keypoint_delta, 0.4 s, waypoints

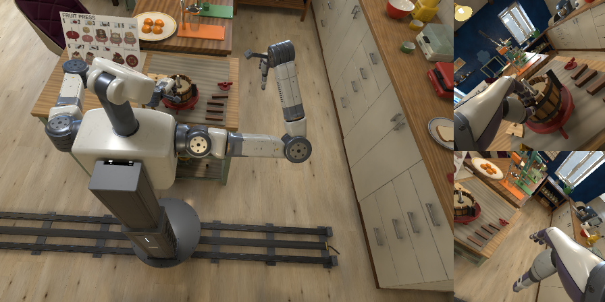R 203 737 800, 0 100 0, 1 0 100, 96, tips 15 -12 123, 21 106 124, 4 106 125, -13 107 122, -28 104 102. L -192 991 921, 11 93 35, -21 37 -91, 3, tips 15 -38 124, 23 -56 126, 7 -56 125, -10 -43 56, -22 -41 51. Base. Camera 2023, 7 86 51, 100 -8 0

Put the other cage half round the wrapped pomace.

R500500500 L500510518502497505500500497t503479491i497513495m498510495r501501501l501501501 B500500500
